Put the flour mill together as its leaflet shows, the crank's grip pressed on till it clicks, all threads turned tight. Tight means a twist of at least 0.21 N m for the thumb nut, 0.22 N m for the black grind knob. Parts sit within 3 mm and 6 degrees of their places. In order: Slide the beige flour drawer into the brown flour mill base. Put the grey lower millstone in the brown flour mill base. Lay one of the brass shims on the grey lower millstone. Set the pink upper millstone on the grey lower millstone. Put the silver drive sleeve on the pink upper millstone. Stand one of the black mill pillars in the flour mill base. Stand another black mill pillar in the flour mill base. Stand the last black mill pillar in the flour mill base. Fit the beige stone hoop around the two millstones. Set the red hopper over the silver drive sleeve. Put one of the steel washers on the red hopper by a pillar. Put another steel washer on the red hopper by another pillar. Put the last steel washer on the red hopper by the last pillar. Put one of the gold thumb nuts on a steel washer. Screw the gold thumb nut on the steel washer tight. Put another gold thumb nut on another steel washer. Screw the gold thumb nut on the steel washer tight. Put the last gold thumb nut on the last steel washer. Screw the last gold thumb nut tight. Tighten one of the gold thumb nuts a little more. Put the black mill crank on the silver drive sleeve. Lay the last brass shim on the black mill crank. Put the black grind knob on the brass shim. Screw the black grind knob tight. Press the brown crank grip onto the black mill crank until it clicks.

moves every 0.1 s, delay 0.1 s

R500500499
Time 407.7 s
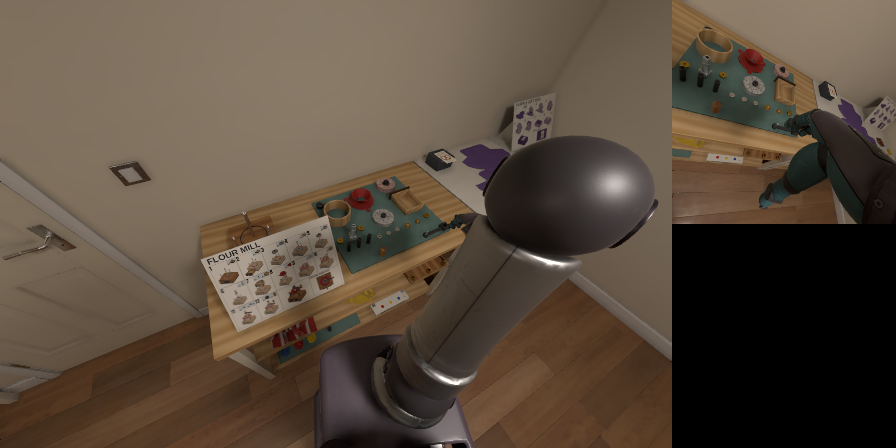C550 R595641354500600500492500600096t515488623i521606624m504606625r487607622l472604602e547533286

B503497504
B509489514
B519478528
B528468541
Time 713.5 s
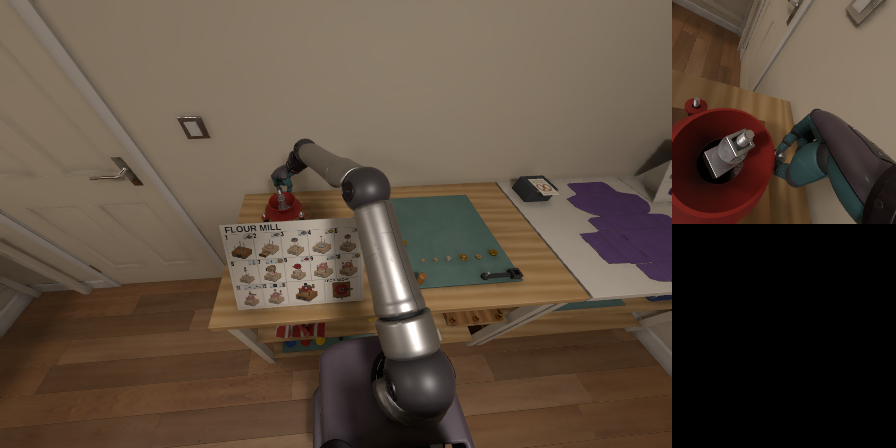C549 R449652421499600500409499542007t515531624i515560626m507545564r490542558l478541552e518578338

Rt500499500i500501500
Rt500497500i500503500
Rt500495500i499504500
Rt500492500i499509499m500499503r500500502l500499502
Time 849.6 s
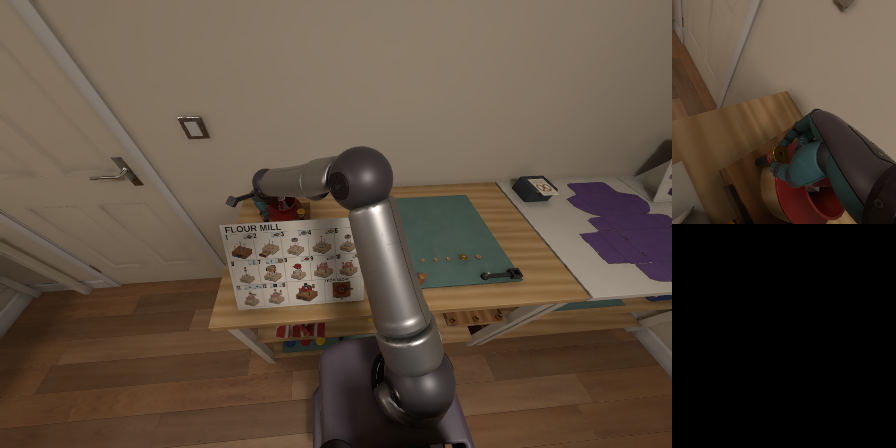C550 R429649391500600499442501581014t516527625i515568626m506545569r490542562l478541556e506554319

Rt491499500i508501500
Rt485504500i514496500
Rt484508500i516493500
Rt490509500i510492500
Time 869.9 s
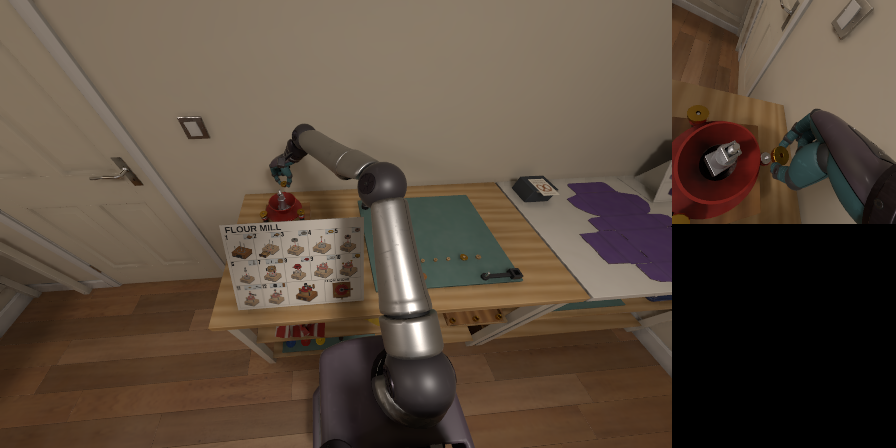C550 R444640421500600500409500542012t515527624i516564625m507545563r490543556l478542551e519575339

hold
hold
R501500499
hold
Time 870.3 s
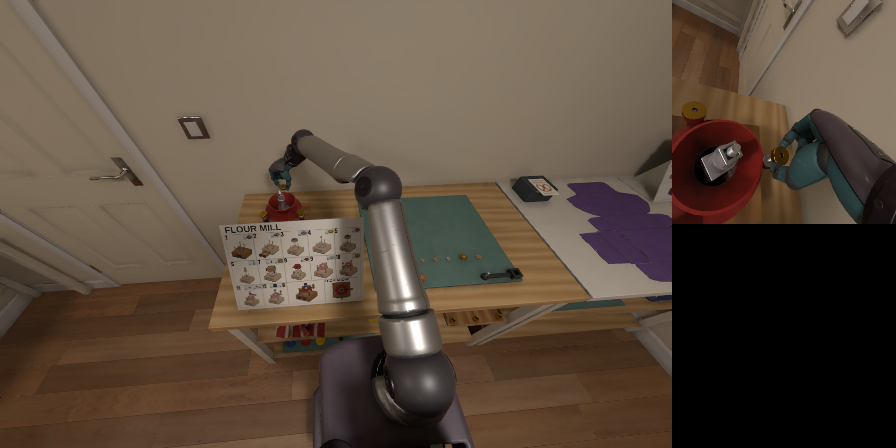C549 R449644421500600500409500542012t515527624i516564625m507545563r490543556l478542551e524579340

hold
hold
R502498499
R503498499
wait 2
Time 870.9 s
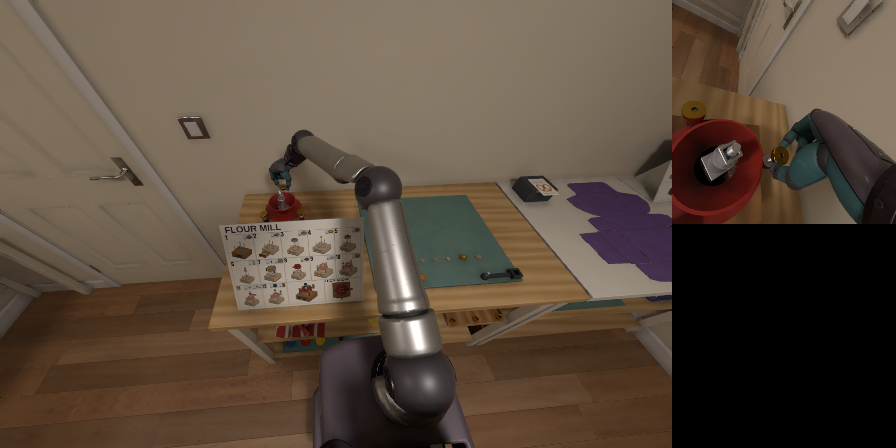C549 R449644421500600501409499542012t515527624i516564625m507545563r490543556l478542551e524579340

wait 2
R501500498
R501502498500500499500
R501504498
R501506498
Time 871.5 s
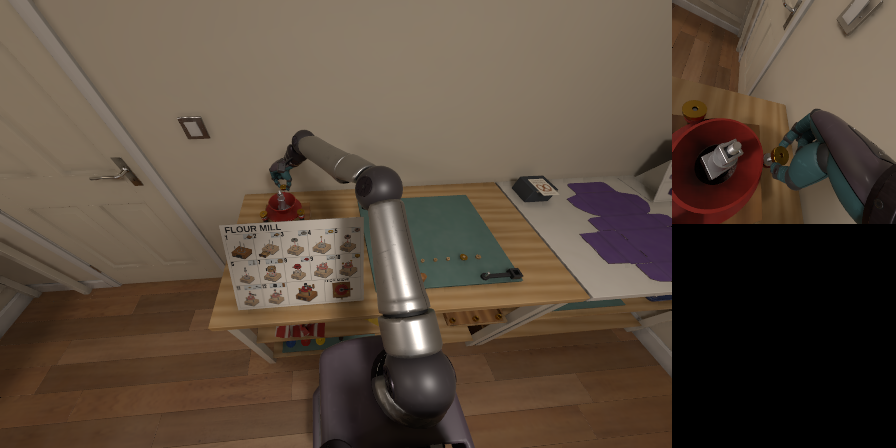C549 R449645421500600501409500542012t515527624i516564625m507545563r490543556l478542551e525578340

R501506498
R501506499
R501505499
R501505499
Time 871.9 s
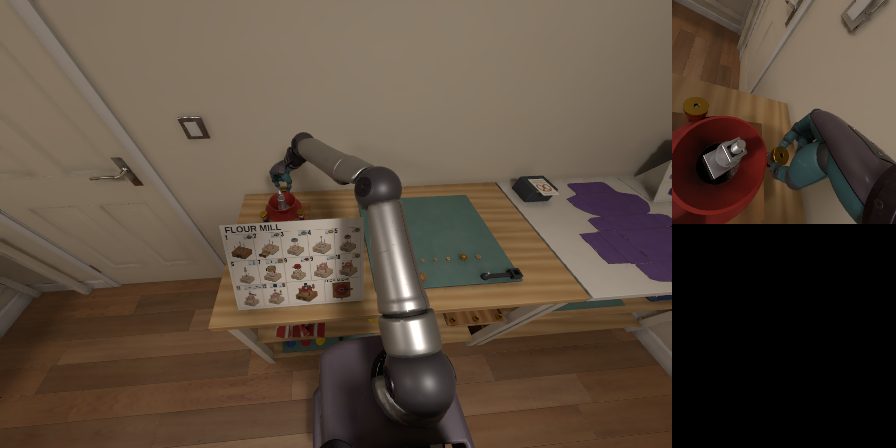C549 R449647421501600500409500542012t515527624i516564625m507545563r490543556l478542551e524579340

R501504499
R502505499
R502504499t502512497i501489497r500501500
hold
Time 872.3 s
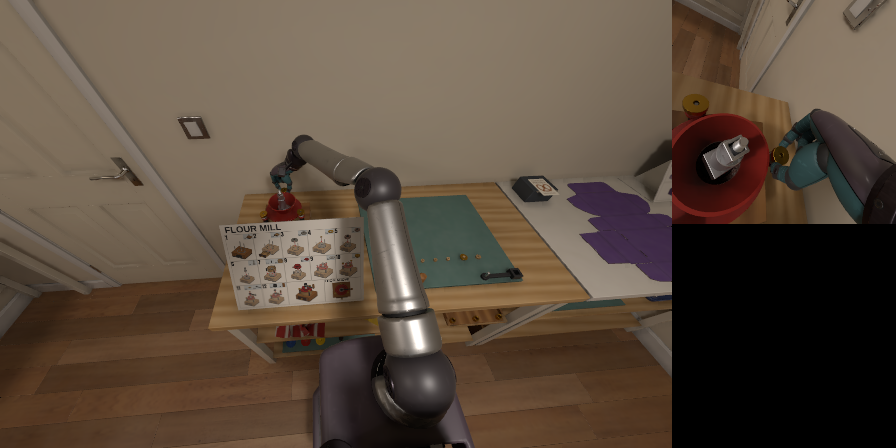C549 R449649421501600500409500542012t515527624i516564625m507545563r490543556l478542551e524580340

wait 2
Rt500506498i501494498m500500501r500500501l500500501
Rt500496500i500504500m500500502r500499502
Rt499495500i502504500m500500503l500499502
Rt493497500i507503500m500500503r500499502l501499502
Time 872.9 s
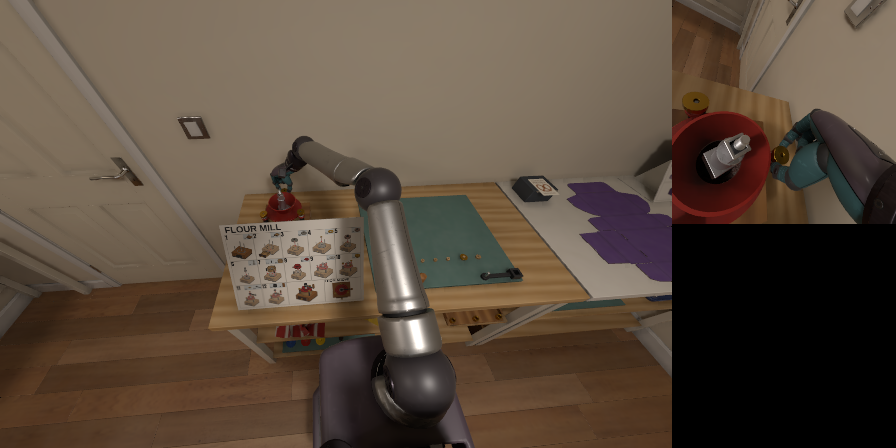C549 R449650421501600500409500542013t515527624i515565625m507545564r490543557l478542552e524580340

Rt487501500i512498500r500500502l501499502
Rt484506500i514494500m500500502r500500502
Rt489508500i510492500l500500501
Rt498510500i503491499m500500502r500500501l500500501
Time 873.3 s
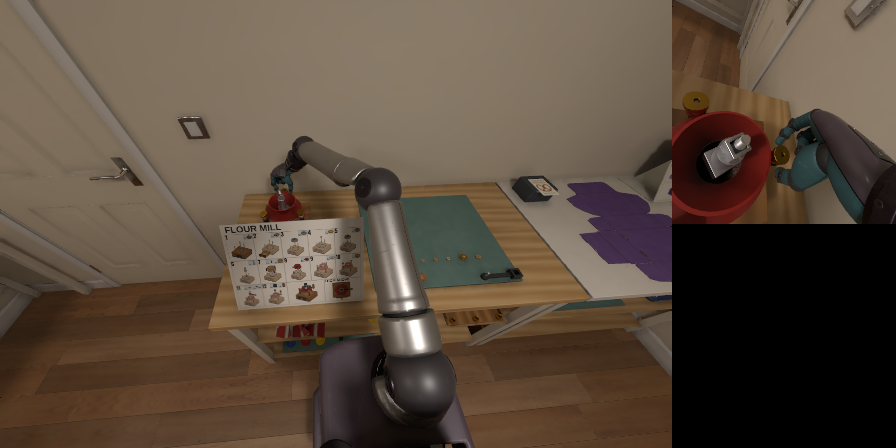C549 R449650421501600500409500542015t504525624i527566626m507545567r490542560l478541554e524580340

Rt506512499i495488497r500500501
Rt510513499i493487497
Rt511508499i494491497r500500501l501500501
hold
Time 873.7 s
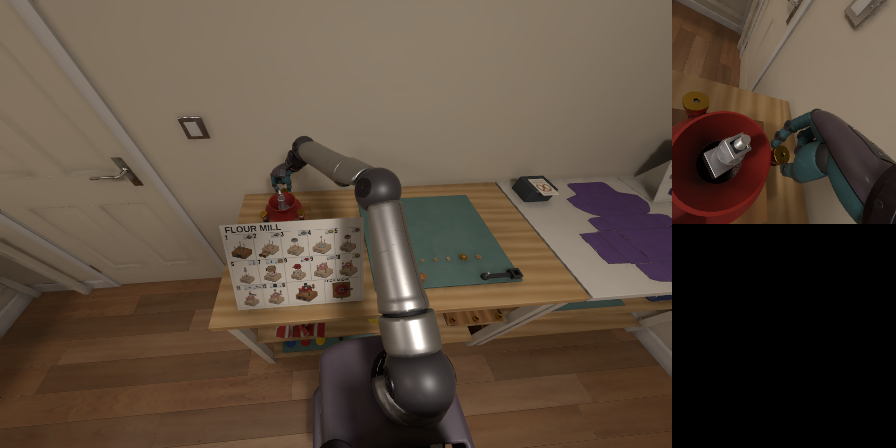C549 R449650421501600500409500542003t501534624i529558625m507545569r490542561l478541555e524580340

Rt511507499i494492497m500500501
Rt512508498i494492496
Rt513508497i493491496
Rt513510497i493491496
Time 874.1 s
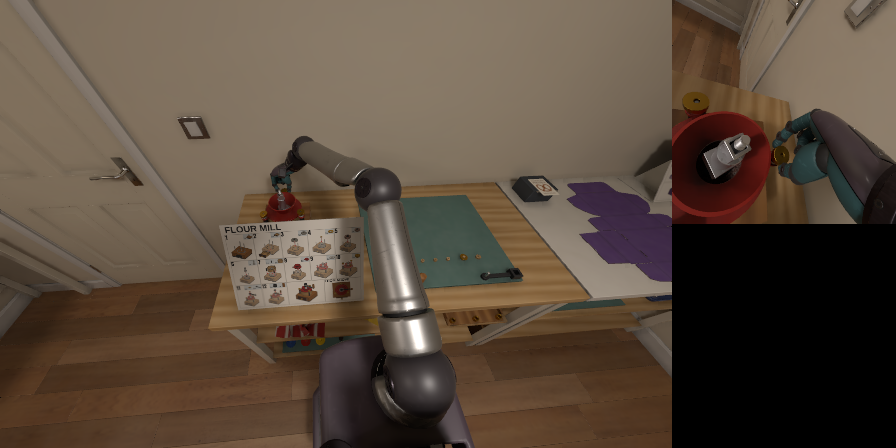C549 R449650421501600500409500542006t504531624i526560626m507545569r490542561l479541556e524580340

Rt512511497i493489496
Rt511512497i495488496
Rt509513496
Rt504499500i498501500r500500501
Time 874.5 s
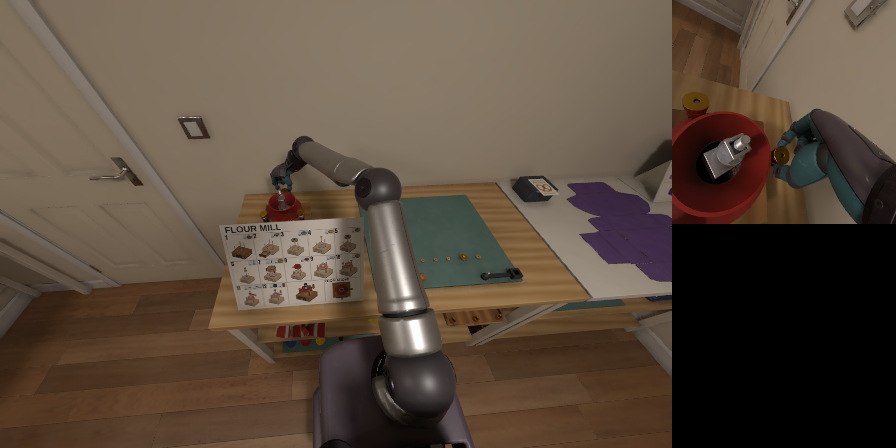C549 R449650421500600500409500542012t512528625i517564626m507545570r490542561l479541556e524580340

Rt502496500i499504500
Rt500495500
R501499499t495497499i504502499
Rt489501499i510499499
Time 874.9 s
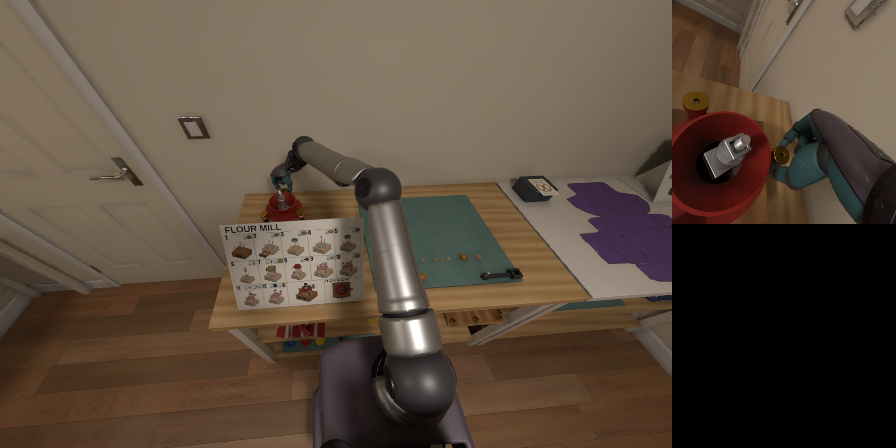C549 R449650421501600500409500542018t515524625i515568626m507545570r490542562l479541556e524580340

Rt485505500i514495500
Rt487507500i513493500
Rt494509500i506492500
Rt503511499i498490498
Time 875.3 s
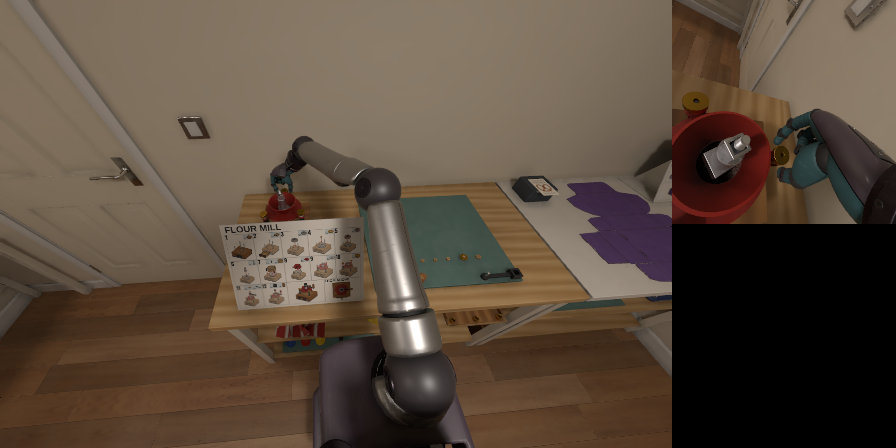C549 R449650421501600500409500542013t501527624i529564626m507545570r490542562l479541556e524580340

Rt509513499i493487497
Rt511509499
Rt511508499i494491497
Rt511508499i494492497
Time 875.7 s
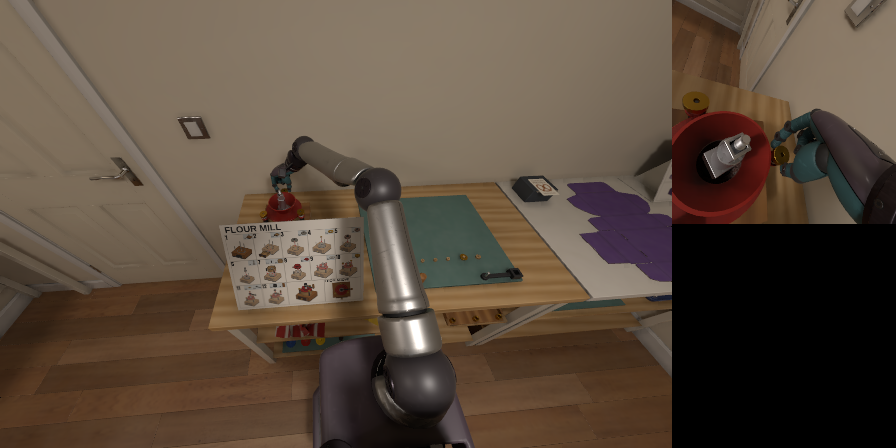C549 R449650421501600500409500542003t501533624i529558625m507545570r490542562l479541556e524580341

Rt511508498i493492496
Rt512509498
Rt512510497i493491496
Rt512511496i494490496
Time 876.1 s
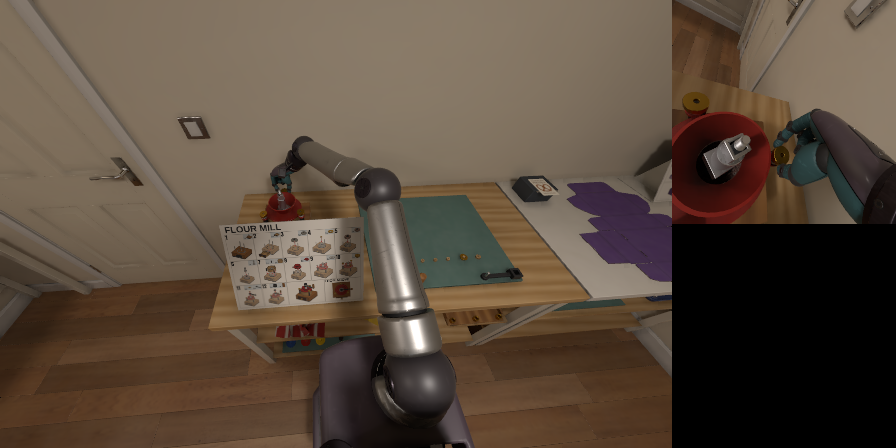C549 R449650421501600500409500542008t506529624i525561626m507545570r490542562l479541556e524580341

Rt511512496i494489496
Rt509513496
Rt503500500i497501500
Rt501497500i498503500
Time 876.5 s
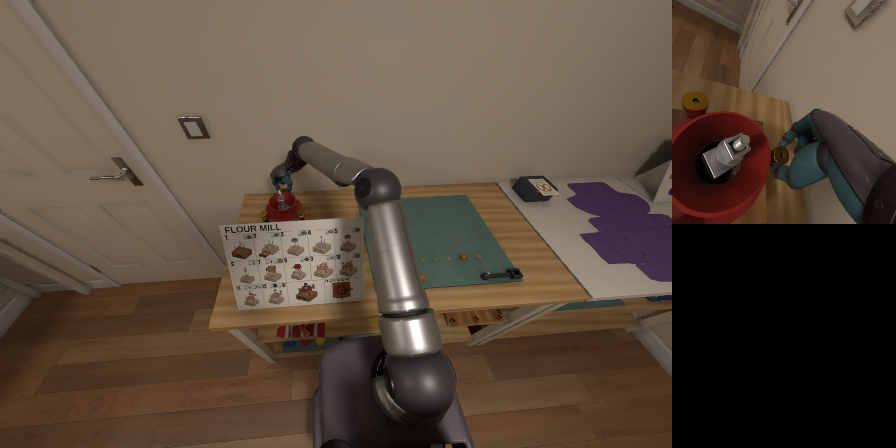C549 R449650421501600500409500542012t514527624i516564626m507545570r490542562l479541556e524580340

Rt500495500i499505500
Rt498497500i502503500
Rt492499500i508501500
Rt486504500i513496500
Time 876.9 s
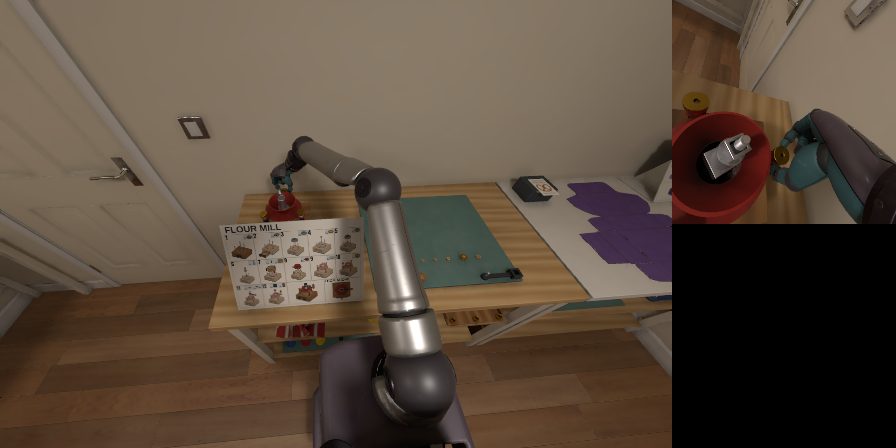C549 R449650421501600500409500542018t515523624i515568626m507545570r490542562l479541556e524580341

Rt485507500i514493500
Rt491508499i509492499
Rt500510499i501491498
Rt508512499i495488497
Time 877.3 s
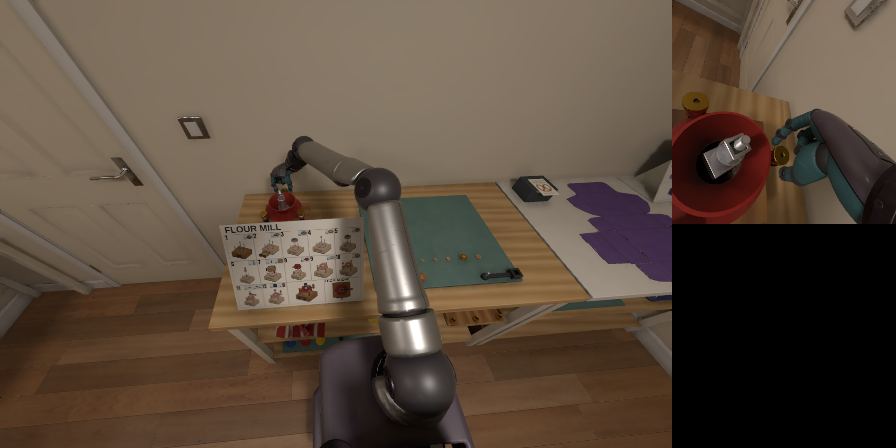C549 R449650421501600500409500542010t499529624i531562626m507545570r490542562l479541556e524580340

Rt510513499i493488497
Rt510508500i494491498
Rt510508499
Rt511507498i494492496
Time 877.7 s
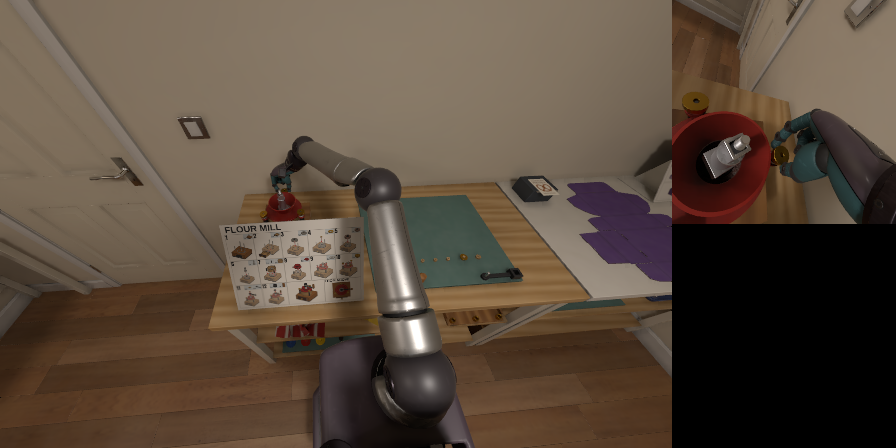C549 R449650421501600500409500542003t502533624i528558626m507545570r490542562l479541556e524580341

Rt512508498i494492496
Rt513509497i493491496
Rt513510497i494491496
Rt512511496i494490496
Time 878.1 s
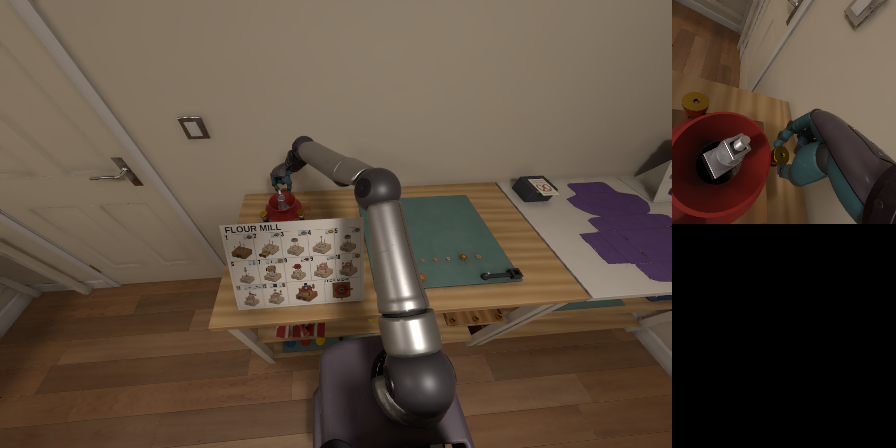C549 R449650421501600500409500542009t507529624i523562626m507545570r490542562l479541556e524580341

Rt511513496i495489496
hold
Rt503499500i497502500
Rt501496500i499504500
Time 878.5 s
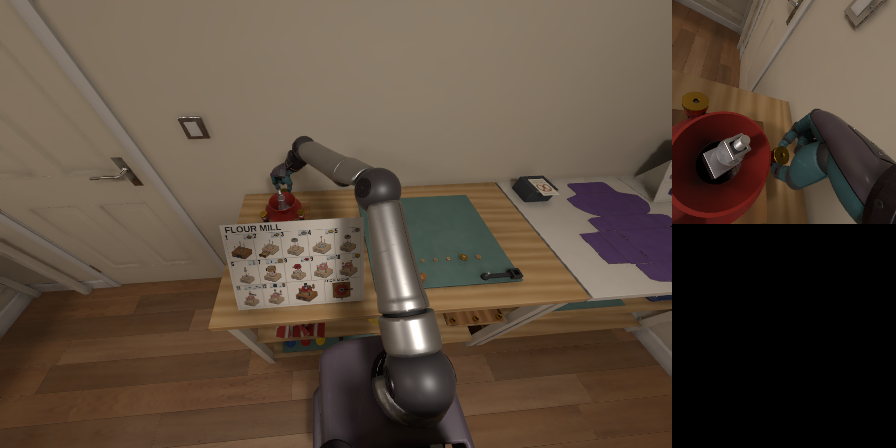C549 R449650421501600500409500542012t514527624i516564626m507545570r490542562l479541556e524580340

Rt500495500i501504500
Rt495497500i506502500
Rt488501500i512498500
Rt484506500i514494500
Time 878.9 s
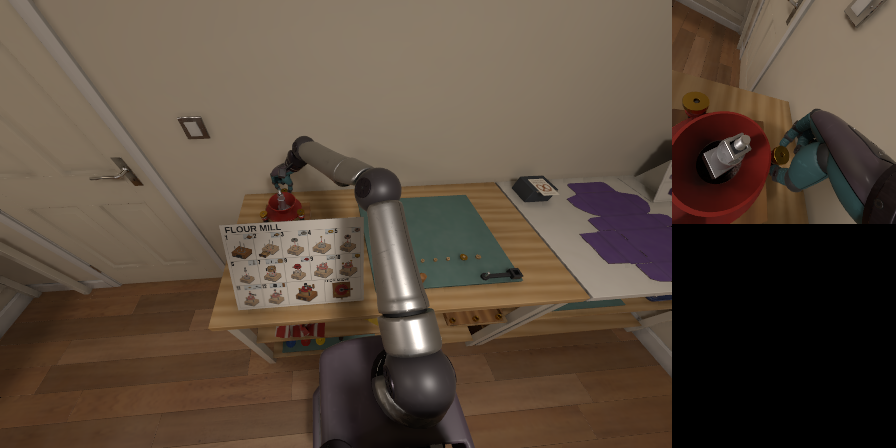C549 R449650421501600500409500542018t514523624i517568626m507545570r490542562l479541556e524580341

Rt488509500i511492500
Rt496510499i504492499
Rt505512499i497489498
Rt509513498i493487496
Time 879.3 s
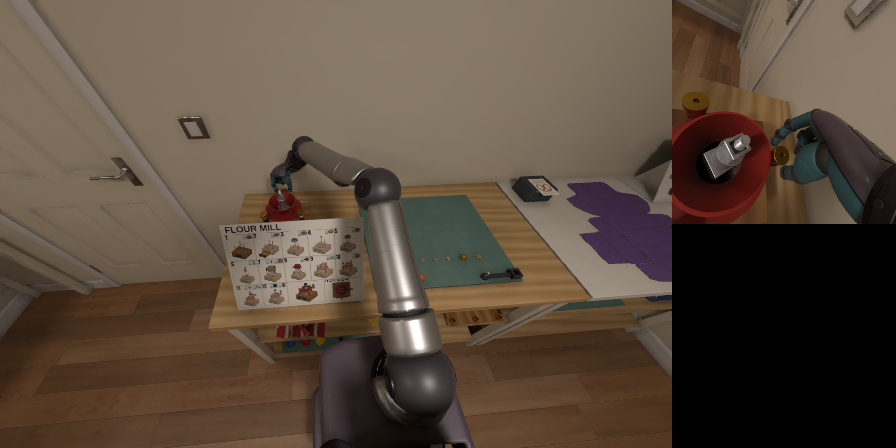C549 R449650421501600500409500542007t499531624i531561626m507545570r490542562l479541556e524580340

Rt511508500i494491498
Rt511507499i494492497
Rt512507499i494492497
Rt512508498i494491496
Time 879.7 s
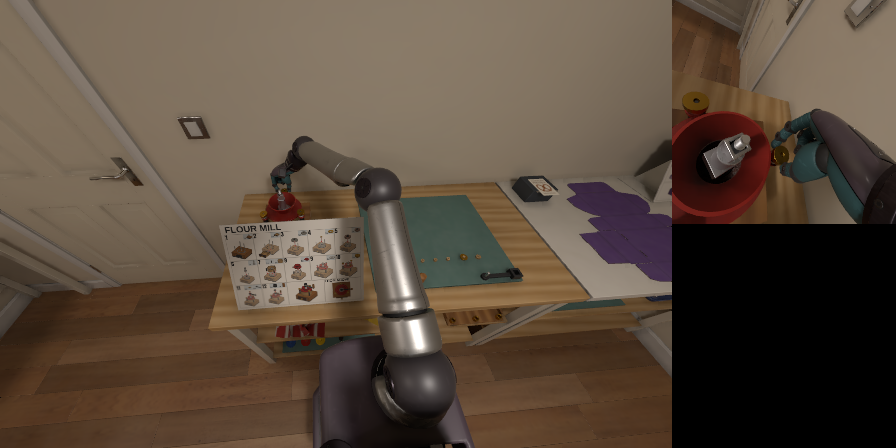C549 R449650421501600500409500542004t502532624i528559626m507545570r490542562l479541556e524580341

Rt512509497i494491496
Rt512510497i494491496
Rt512511497i494490496
Rt511512496i495489496
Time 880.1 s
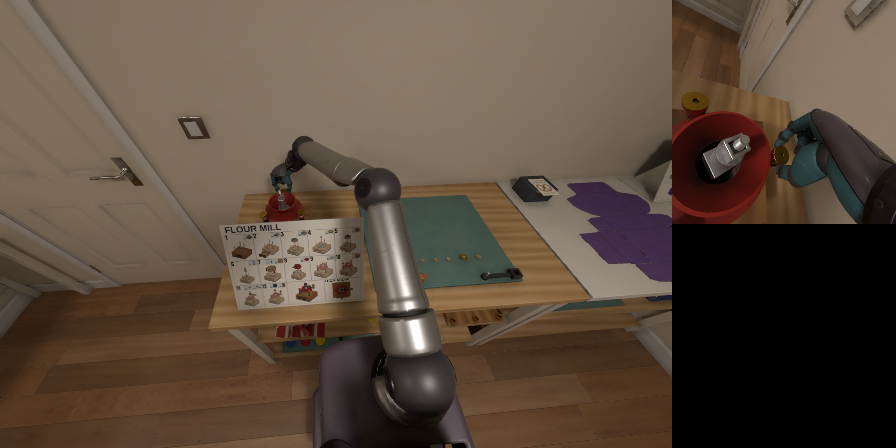C549 R449650421501600500409500542010t508529624i523562626m507545570r490542562l479541556e524580340

R501499498i496488496
Rt504499500i496501500
Rt502496500i498504500
Rt501495500i500505500
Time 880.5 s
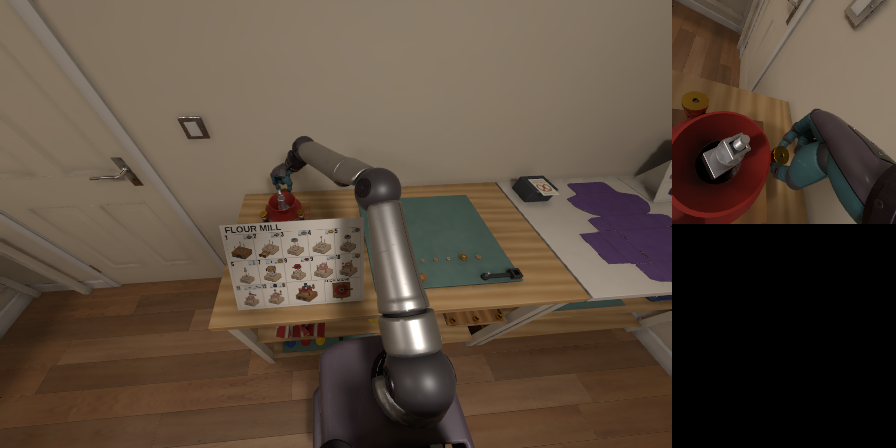C549 R449650421501600500409500542013t515526624i515565626m507545570r490542562l479541556e524580340

Rt497497500i503503500
Rt490500500i509500500
Rt485505500i514496500
Rt486508500i514493500
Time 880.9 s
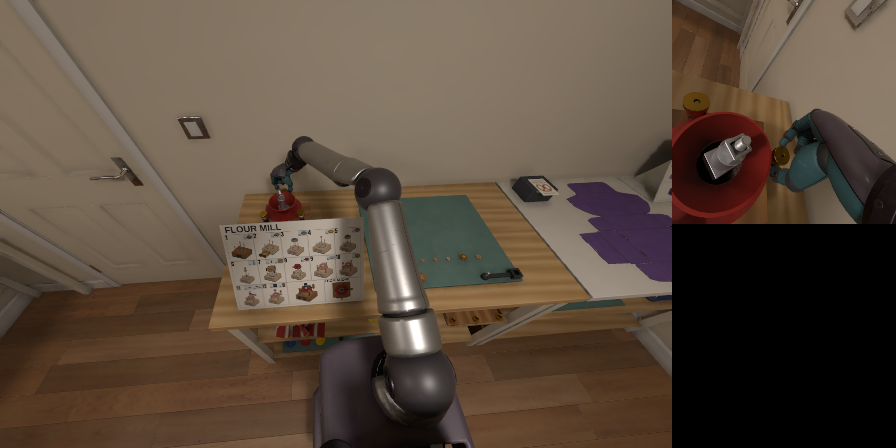C549 R449650421501600500409500542019t512523624i519568626m507545570r490542562l479541556e524580340

Rt492509499i507492499
Rt502510499i499490498
Rt508512499i493487497
Rt510512499i493488497
